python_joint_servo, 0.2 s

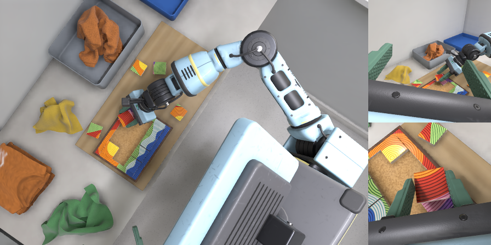R joints 133 25 -113 90 -81 24 1, 630 10 78, 36 65 -67, 88 -48 0, 49. L joints 31 85 45 144 -94 38 17, 419 243 401, 79 -61 -7, -61 -75 -25, 110. Torso joints 313. Base. Camera 417 -47 993, 3 -6 -100, -82 -58 1
right.servo_j([2.326, 0.440, -1.973, 1.575, -1.422, 0.412, 0.020])
right.gripper.move(0.049)
left.servo_j([0.535, 1.482, 0.777, 2.506, -1.639, 0.667, 0.305])
left.gripper.move(0.110)
torso.move(0.313)
base.move(0.000, 0.000, 0.000)

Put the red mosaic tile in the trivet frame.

right.servo_j([2.194, 0.440, -1.799, 1.476, -1.220, 0.560, -0.390])
right.gripper.move(0.044)
left.servo_j([0.531, 1.477, 0.775, 2.508, -1.643, 0.666, 0.303])
torso.move(0.314)
